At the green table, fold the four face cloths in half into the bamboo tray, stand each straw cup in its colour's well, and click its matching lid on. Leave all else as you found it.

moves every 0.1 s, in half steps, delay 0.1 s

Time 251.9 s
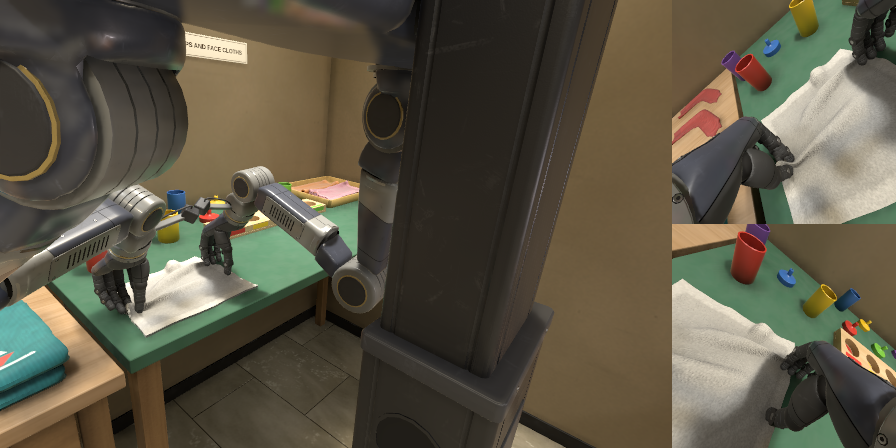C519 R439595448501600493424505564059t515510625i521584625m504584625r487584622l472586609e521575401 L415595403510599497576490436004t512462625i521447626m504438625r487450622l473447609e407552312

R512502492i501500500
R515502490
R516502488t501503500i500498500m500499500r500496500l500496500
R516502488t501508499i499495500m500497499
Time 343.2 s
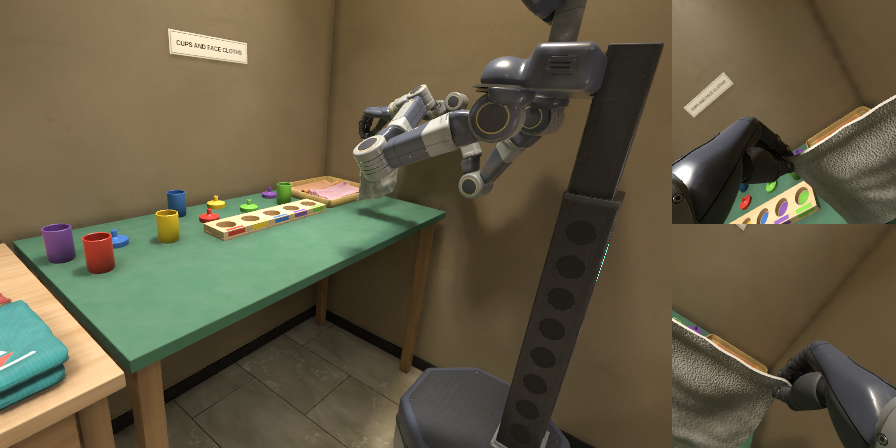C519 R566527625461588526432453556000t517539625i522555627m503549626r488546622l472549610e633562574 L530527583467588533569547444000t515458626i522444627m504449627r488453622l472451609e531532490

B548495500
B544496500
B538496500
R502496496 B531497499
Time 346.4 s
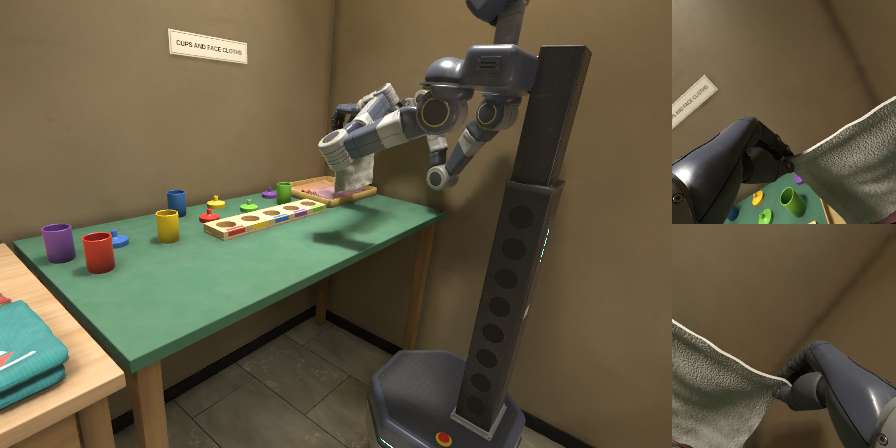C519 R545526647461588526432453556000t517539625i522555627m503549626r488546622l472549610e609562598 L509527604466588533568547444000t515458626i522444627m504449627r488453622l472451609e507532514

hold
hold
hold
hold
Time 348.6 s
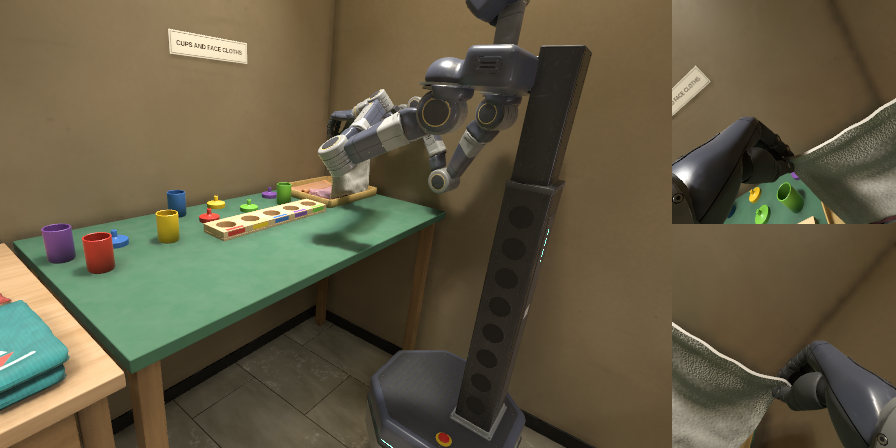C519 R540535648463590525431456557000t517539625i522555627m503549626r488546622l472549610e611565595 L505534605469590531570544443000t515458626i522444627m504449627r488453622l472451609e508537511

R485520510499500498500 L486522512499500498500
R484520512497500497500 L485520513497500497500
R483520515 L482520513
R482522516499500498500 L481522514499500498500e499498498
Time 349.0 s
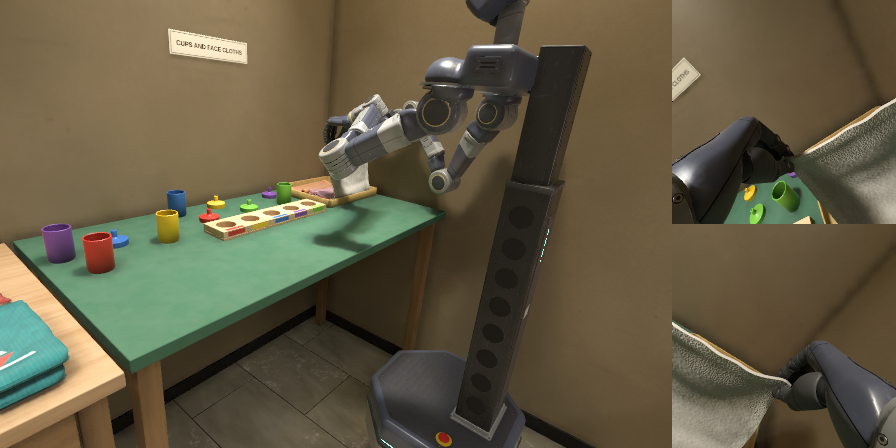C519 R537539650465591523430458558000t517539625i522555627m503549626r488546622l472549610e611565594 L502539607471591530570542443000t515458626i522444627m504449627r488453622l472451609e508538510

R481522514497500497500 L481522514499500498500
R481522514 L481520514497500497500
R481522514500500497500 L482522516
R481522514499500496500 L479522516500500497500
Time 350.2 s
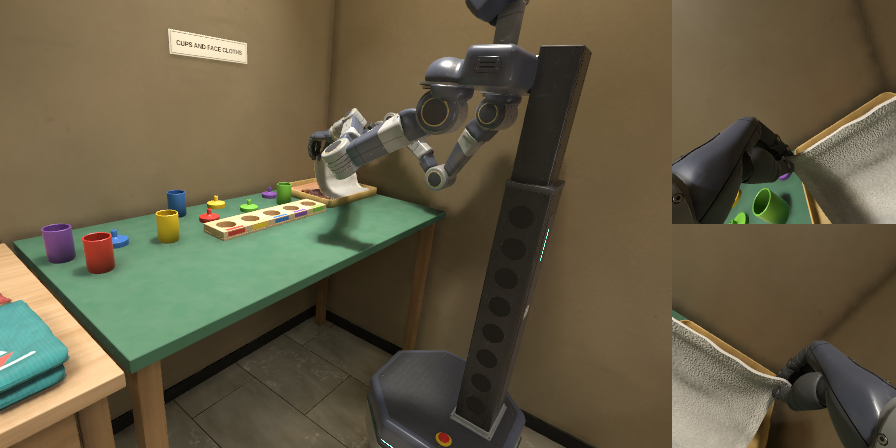C519 R523556662470593519428464559000t517539625i522555627m503549626r488546622l472549610e607562597 L488556619475593526573535441000t515458626i522444627m504449627r488453622l472451609e510538514

R484516512 L482518513
R484516512 L484518512500500500500
R485516513500500500500 L486516512
R486514512 L485514510500500500500
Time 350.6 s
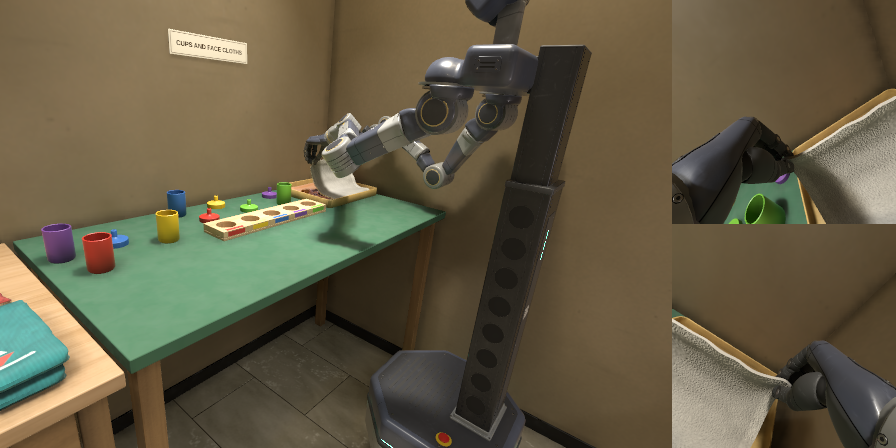C519 R519560666471594519427466559000t517539625i522555627m503549626r488546622l472549610e605560598 L484560622476594525573535441000t515458626i522444627m504449627r488453622l472451609e511537516

R488514511 L488514511
R488514508 L489516509
R490514506 L488514508
R491512508 L490514506
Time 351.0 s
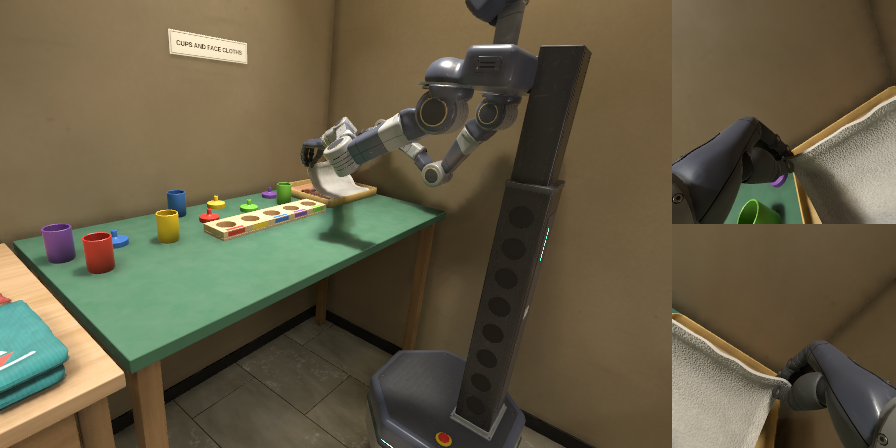C519 R516564668471594518427466559000t517539625i522555627m503549626r488546622l472549610e604559599 L481563625476594525573535441000t515458626i522444627m504449627r488453622l472451609e511537517

R492510507 L492512507
R494510505 L495510507
hold
R500500500
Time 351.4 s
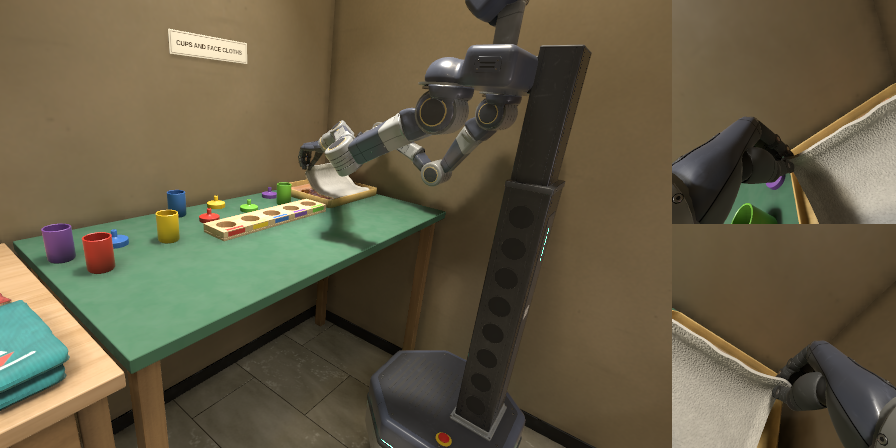C519 R514566670471594518427466559000t517539625i522555627m503549626r488546622l472549610e603559600 L479567627476594525573535441000t515458626i522444627m504449627r488453622l472451609e512537519

hold
hold
L500500497
hold
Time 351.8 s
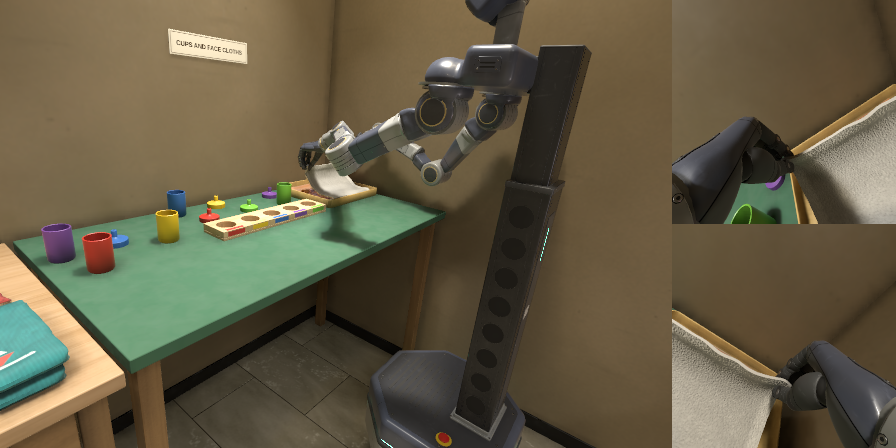C519 R514567670471594519427466559000t517539625i522555627m503549626r488546622l472549610e603559600 L479566627476594525573535441000t515458626i522444627m504449627r488453622l472451609e512537519

R502496499 L500496497
R499490498 L500490497
R497484500 L499484498
R496480501 L497482500
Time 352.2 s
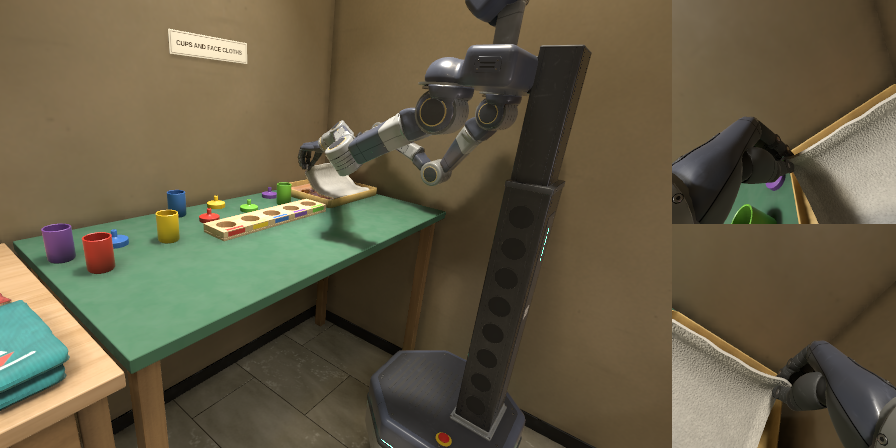C519 R514566671471594519427466559000t517539625i522555627m503549626r488546622l472549610e603558600 L479566627476594525573535441000t515458626i522444627m504449627r488453622l472451609e512536519

R494476502 L498478501
R494476502 L498476501
R497476503 L497478500
R497478503 L497480500
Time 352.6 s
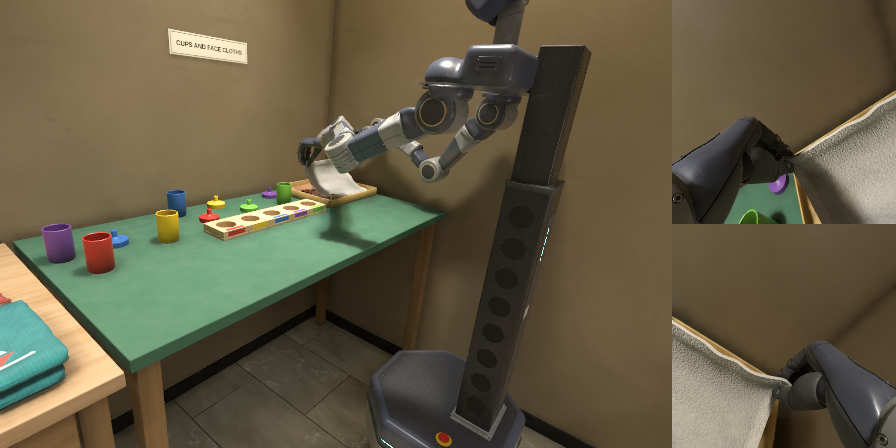C519 R513561672471594519427466559000t517539625i522555627m503549626r488546622l472549610e601555602 L478561627476594525573535441000t515458626i522444627m504449627r488453622l472451609e512534520

R496480501 L497480500
R496482501 L499482498
R497488500 L500488497
hold
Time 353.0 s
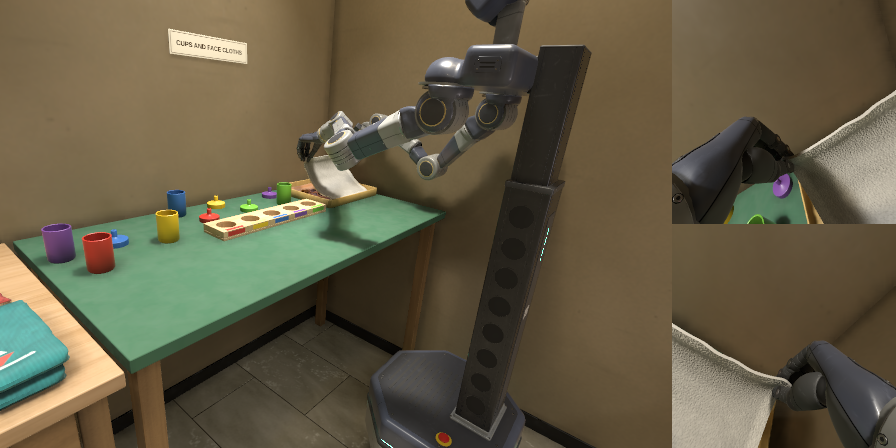C519 R512557672471594519427466559000t517539625i522555627m503549626r488546622l472549610e599553604 L477558628476594525573535441000t515458626i522444627m504449627r488453622l472451609e511533520

hold
L502500499
hold
hold
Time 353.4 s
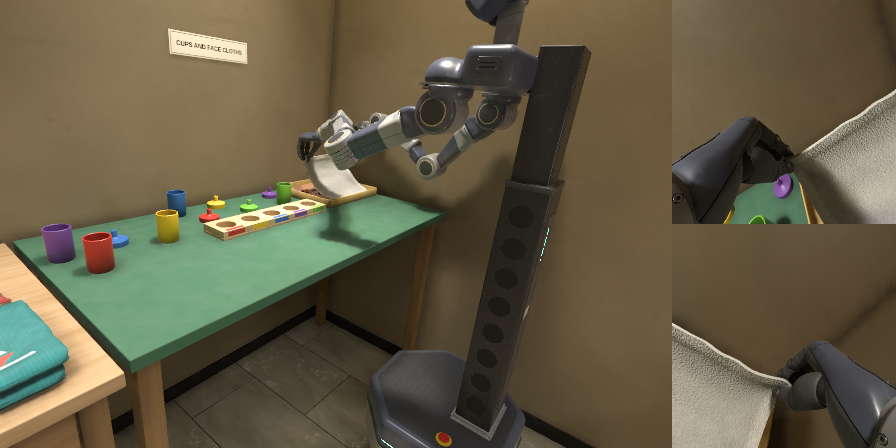C519 R511557672471594518427466559000t517539625i522555627m503549626r488546622l472549610e599553604 L477557628476594525573535441000t515458626i522444627m504449627r488453622l472451609e511533521

hold
hold
hold
R500496500 L497496500
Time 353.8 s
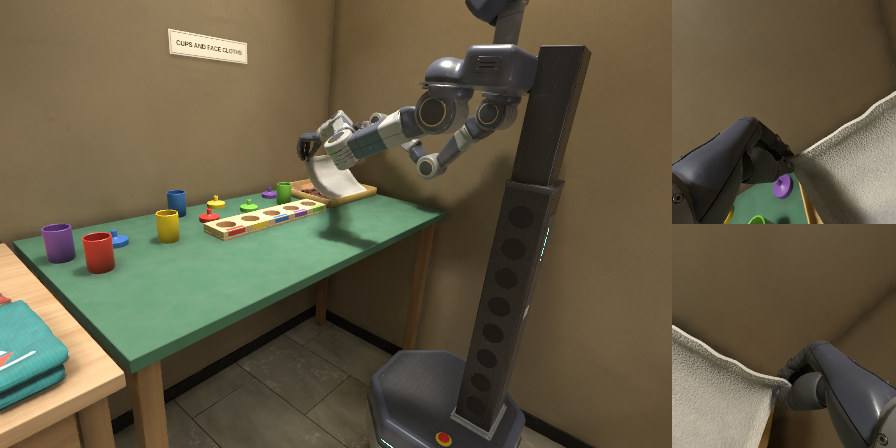C519 R511557672471594519427466559000t517539625i522555627m503549626r488546622l472549610e599553604 L477557628476594525573535441000t515458626i522444627m504449627r488453622l472451609e511533521

R497496503 L494496502
R494496505 L494496505
R491496505 L492496507
R493496504 L491494505
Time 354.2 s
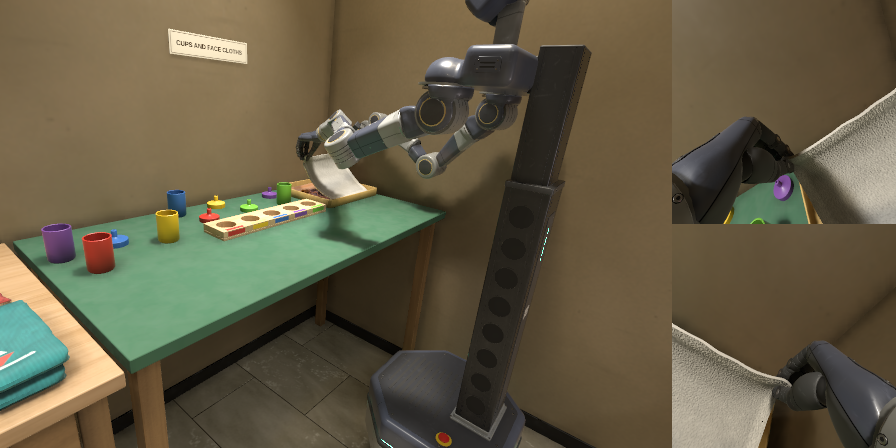C519 R510557673471594519427466559000t517539625i522555627m503549626r488546622l472549610e599552604 L476557629476594525573535441000t515458626i522444627m504449627r488453622l472451609e511532522

R494494502 L494494502500500500500e498486507
L497496500
hold
hold
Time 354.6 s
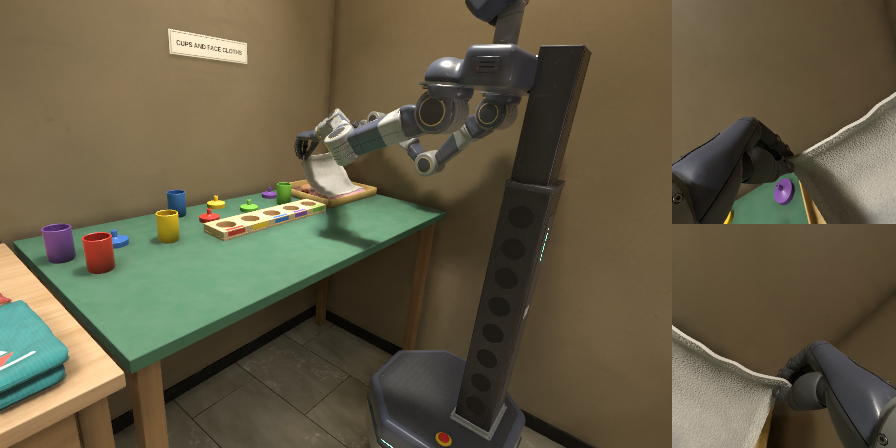C519 R509556674471594518427466559000t517539625i522555627m503549626r488546622l472549610e598551605 L475557630476594525573534441000t515458626i522444627m504449627r488453622l472451609e511530523

R502498499
hold
hold
hold
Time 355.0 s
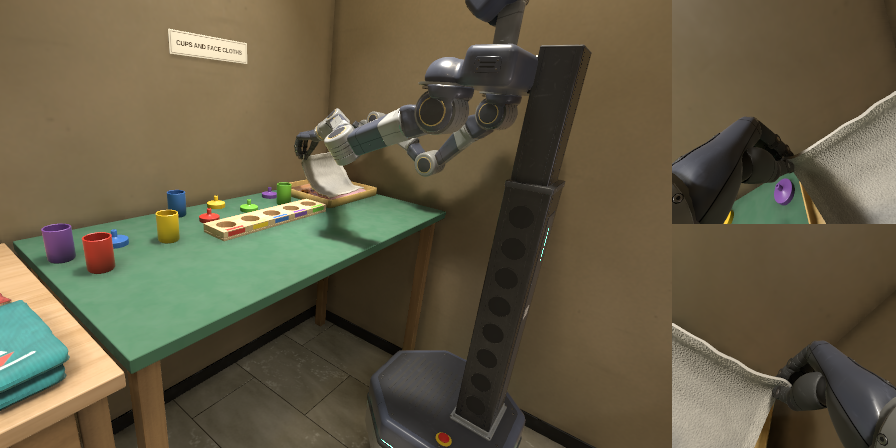C519 R509556675471594519427466559000t517539625i522555627m503549626r488546622l472549610e598551605 L475557630476594525573534441000t515458626i522444627m504449627r488453622l472451609e511530523

hold
R503504495 L503506495
R506512492 L506512492
R511516491 L509516492
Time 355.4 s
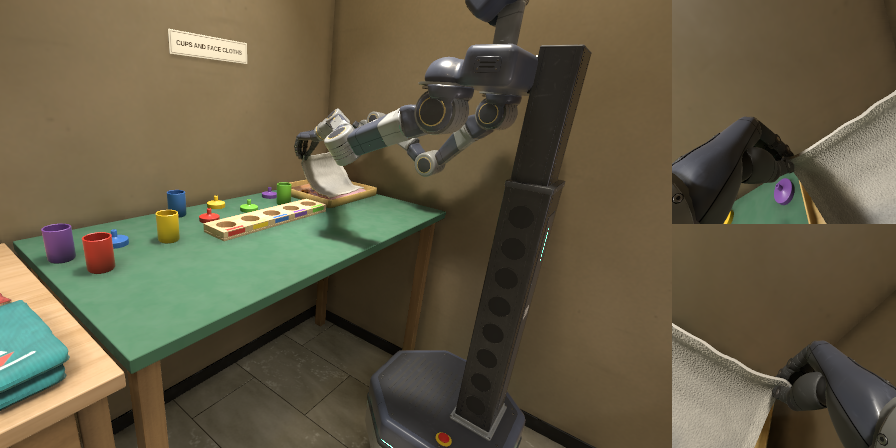C519 R509557674471594519427466559000t517539625i522555627m503549626r488546622l472549610e598551605 L475557630476594525573534441000t515458626i522444627m504449627r488453622l472451609e511530522

R512518489 L511518491
R512522489 L511520491
R512522489 L511520491
R512522489 L511520491
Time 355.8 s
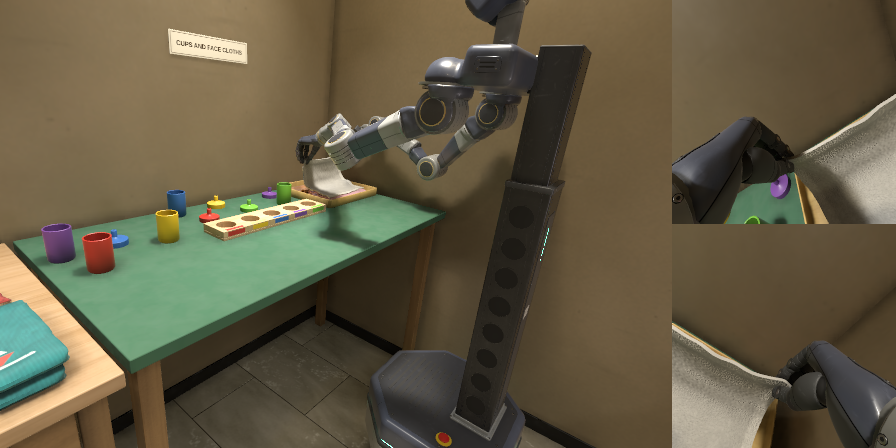C519 R511561673471594519427465559000t517539625i522555627m503549626r488546622l472549610e600555603 L477561629476594525573535441000t515458626i522444627m504449627r488453622l472451609e512533521

R512520489 L511518491
R511516491 L511518491
R509514492 L508512493
L503506495
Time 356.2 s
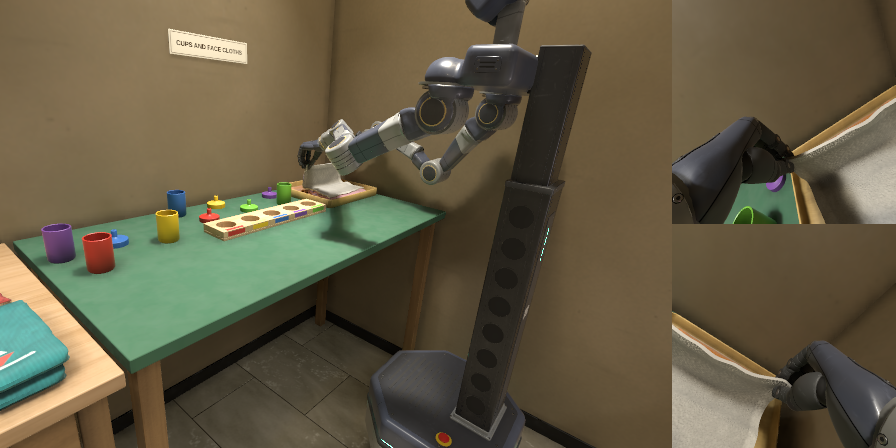C519 R514566671471594519427465559000t517539625i522555627m503549626r488546622l472549610e603558600 L479566627476594525573535441000t515458626i522444627m504449627r488453622l472451609e513537519

hold
hold
hold
hold
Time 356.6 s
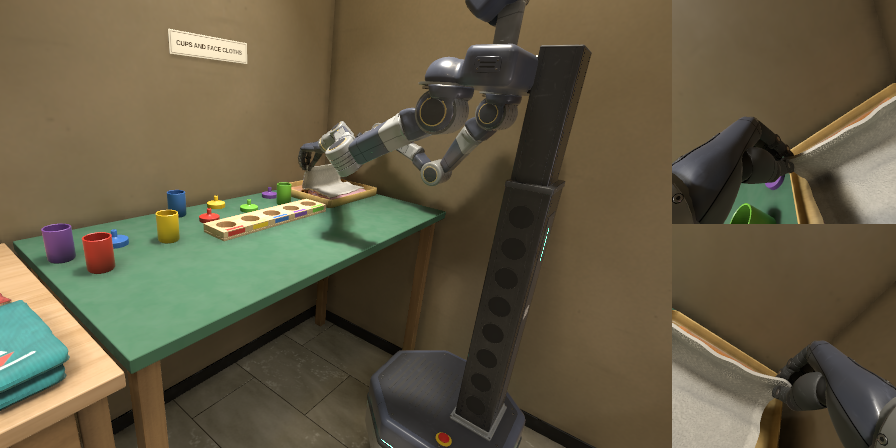C519 R514567670471594519427466559000t517539625i522555627m503549626r488546622l472549610e603558600 L479567627476594525573534441000t515458626i522444627m504449627r488453622l472451609e513537519

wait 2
R506496498501500502500 L506496495
R507496496503500503500 L512494492503500503500
R512496495504500505500 L516496488504500505500
R513496494504500505500 L518496487504500505500
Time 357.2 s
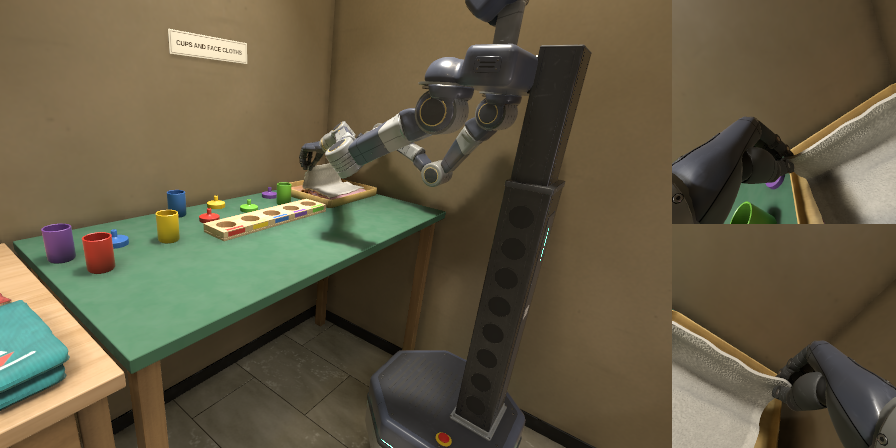C519 R515567670469593520428463559000t517539625i522555627m503549626r488546622l472549610e605560599 L481566626474593527572537441000t515458626i522444627m504449627r488453622l472451609e513538517

R513496491504500505500 L519498486504500505500
R515500490505500506500 L519502486505500506500e498510486
R518504487505500506500 L519504486505500506500
R521508484504500507500 L522506483505500506500
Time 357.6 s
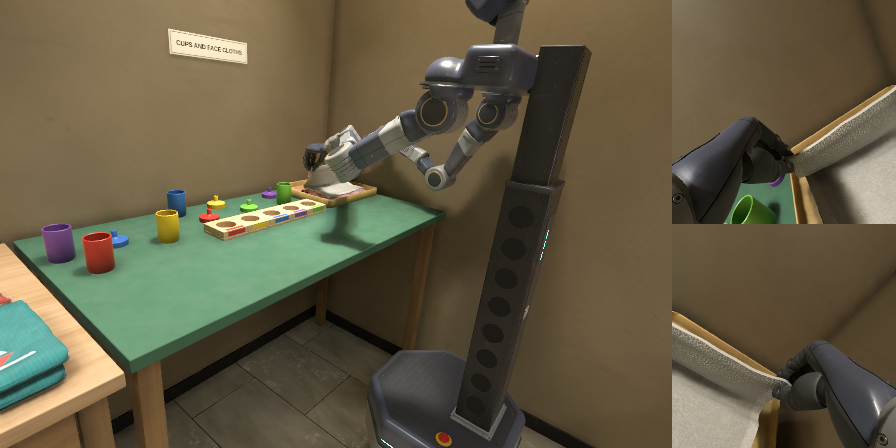C519 R518567669466591523429459558000t517539625i522555627m503549626r488546622l472549610e607562596 L484567623471591529571541442000t515458626i522444627m504449627r488453622l472451609e512541514

R525510483505500509500 L524508482507500508500
R527510482507500508500 L524512482507500508500
R525512480507500508500 L524514485507500508500
R523514480507500508500 L522514483507500508500
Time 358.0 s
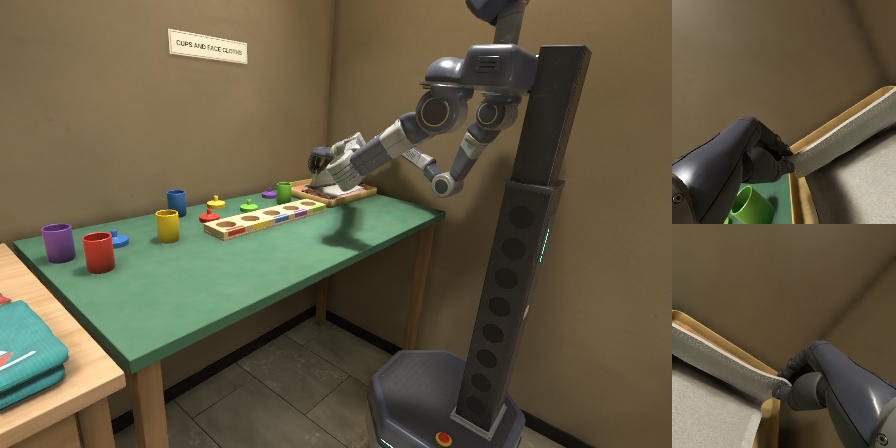C519 R523569665460588527432452556000t517539625i522555627m503549626r488546622l472549610e613567590 L489569620466588534568547444000t515458626i522444627m504449627r488453622l472451609e514546510

R522516483507500508500 L522516483505500509500
R521518484508500509500 L522518483506500510500
R521520484508500509500 L521520484508500509500
R521520484507500508500 L521520484507500508500
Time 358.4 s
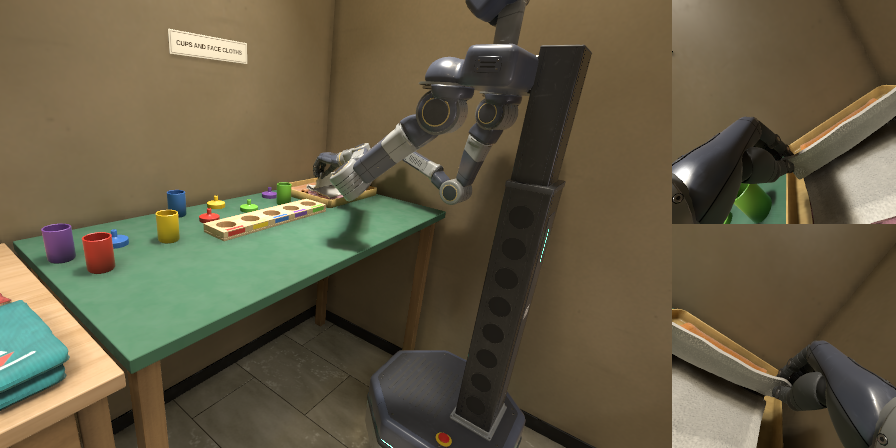C519 R527573662455583532435445553000t517540625i522555627m503549626r488546622l472549610e619571583 L494573617460584538565555447000t515458625i522444627m504449627r488453622l472451609e517551506

R519520486507500508500 L519520486507500508500
R518520487505500506500 L518520487507500508500e509514486
R516520488505500506500 L516522488505500506500
R514520488504498507500 L514520488505500506500
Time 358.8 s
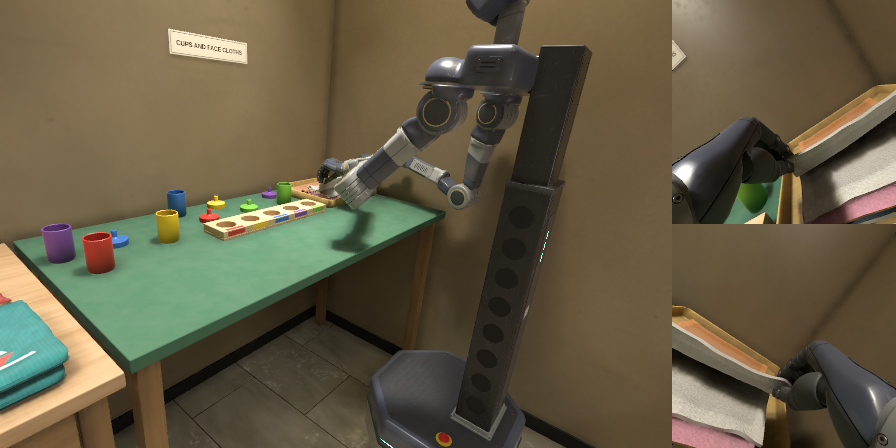C519 R532578659450579536439439550000t517540625i522555627m503549626r488546622l472549610e626574575 L498578614455579542561561450000t515458625i522444627m504449627r488453622l472451609e521556501

R514520488504498507500 L514520488505500506500
R513518491505500506500 L512518489504500505500
R511516491505500506500 L512516489504500505500
R511514491504500505500 L511514491504500505500
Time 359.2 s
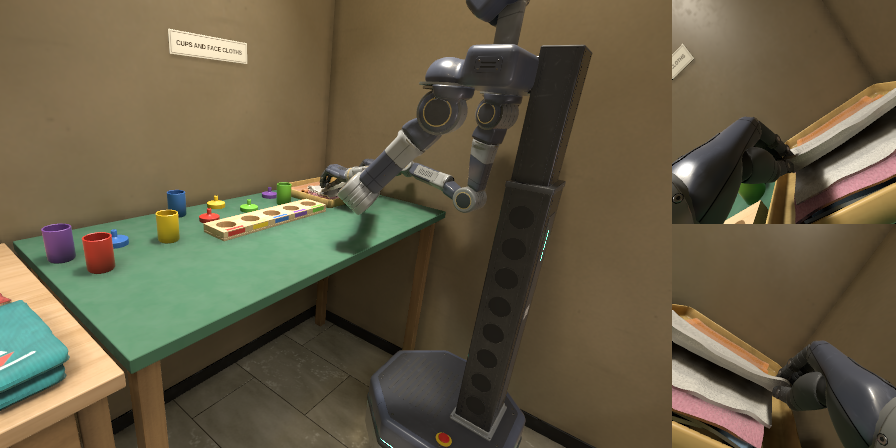C519 R534582658447576538441435548000t517540625i522555627m503549626r488546622l472549610e629575572 L500581612453576545559565452000t515458625i522444627m504449627r488453622l472451609e523559499

R511512491504500505500 L509512492504500505500
R509510492 L508510493504500505500
R505506496501500502500 L506506495
hold
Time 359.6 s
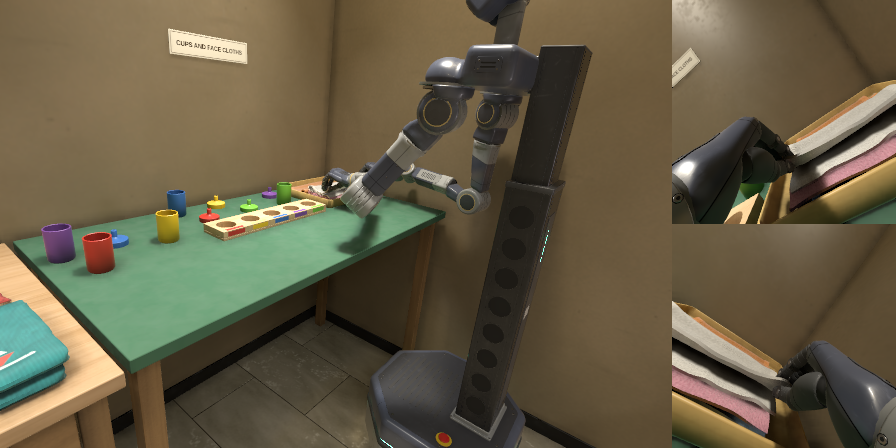C519 R536584656445573540443432546000t517540625i522555627m503549626r488546622l472549610e632576569 L502584611450573547557568454000t515458625i522444627m504449627r488453622l472451609e525561498

L500498497
hold
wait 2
R502496499
hold
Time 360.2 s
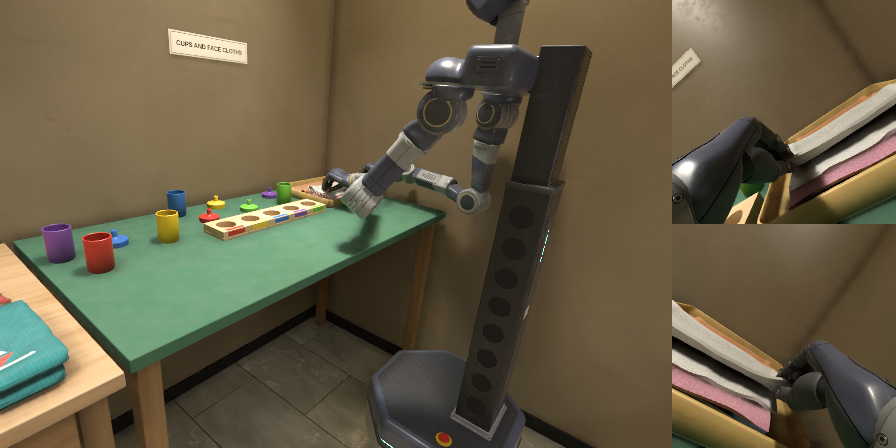C519 R536584656445573540443432546000t517540625i522555627m503549626r488546622l472549610e632576569 L502584611450573547557568454000t515458625i522444627m504449627r488453622l472451609e525561497

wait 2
Rt499512496i499492497m501497498r499503500l500502500 Lt501489496i499509497m501505497r499498500l500498501
R500496500t499499499i499502499m500508500r500508500l498510501 L499496498t500502499i499498499m500493499r499492500l498489502
R500494500t498485499i499515500m500518500r498526502l499521501 Lt500517499i499489498m500483499r499474502l499478501
Rt498479500i499518500m500519500r500527501l500522500 L500496500t500522499i499483500m500481499r499472502l501477500
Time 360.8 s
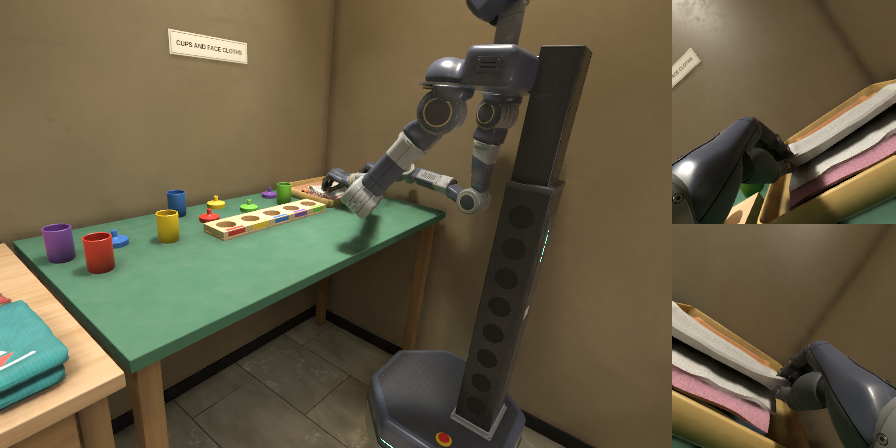C519 R536584657445573540443432546001t517539625i521557626m504554626r487552622l471556610e631576569 L502584611450573547557568454000t515460625i521443627m504445626r487448622l471444610e525561497

R499496498t499481500i500515499m501513499r501517499 L500496500t500520499i500483499m500487499r501482499l502485499
R499494498t500491500m501509499r501506498l502508499 L499494498t500510499i500491499m500491499r501495498l502492499
Rl501504499 L499494498t500503500i500497499
R500496500 L500496500
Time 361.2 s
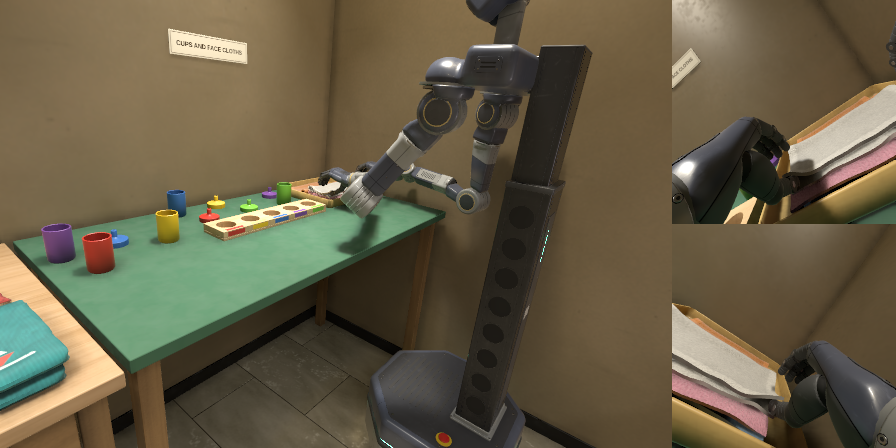C519 R535583657444573540443432546039t515520625i521574625m504572625r488574621l472575610e631576569 L502583611450573547557568454039t515481624i521426625m504427625r487425622l472424610e525561498

hold
hold
hold
R506496495 L505498493
R512494489 L511496488
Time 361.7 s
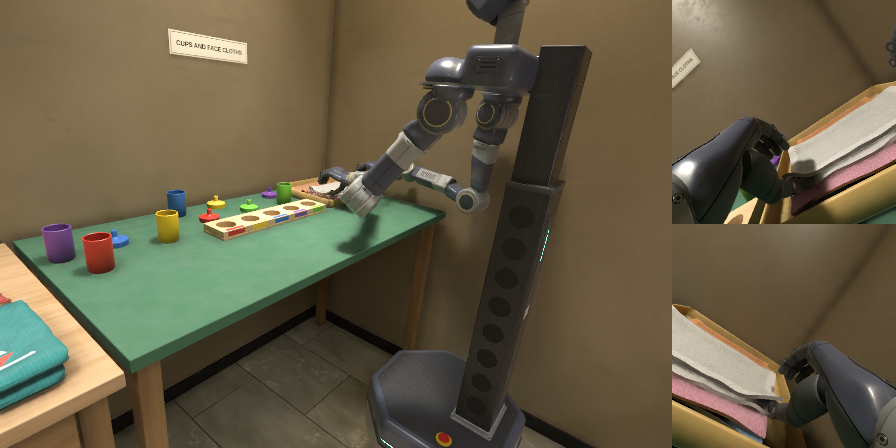C519 R535583657444573540443432546040t515519625i521575625m504574625r487575621l472577609e631576569 L502583612450573547557568454040t515481624i521426625m504425625r487425622l473423609e525561497

R517494485 L515494487
R518492484 L518492484
R518490484 L520490483e501504492
R520490483 L520488483
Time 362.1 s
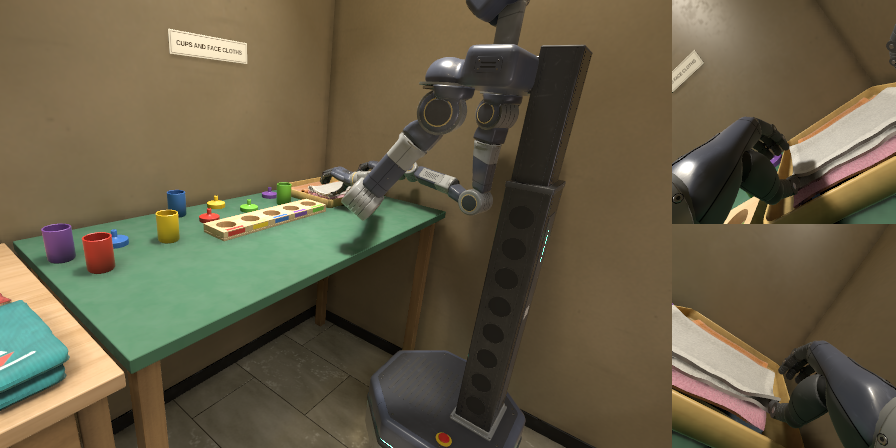C519 R539581654444573540443432546040t515519625i521575625m504574625r487575621l472577609e633576565 L505582609450573547557568454040t515481624i521426625m504425625r487425622l473423609e526562495

R520488483499500498500 L518488484499500498500
R520486483497500497500 L518488484497500497500
R517484483496500495500 L518486484495500494500
R517484483493500492500 L517484485493500492500
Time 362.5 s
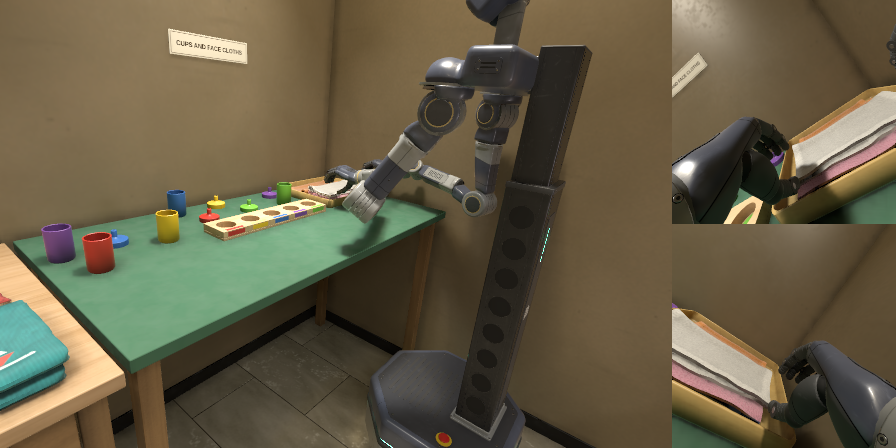C519 R542579651445574539443433547040t515519625i521575625m504574625r487575621l472577609e635576562 L508580606451574546557567453040t515481624i521426625m504425625r487425622l473423609e526563493

R514484485492500491500 L514484488493500492500
R512484487494500490500 L512484489493500492500
R511486488495500491500 L511484491493500492500
R509488492495500494500 L509488492493500492500
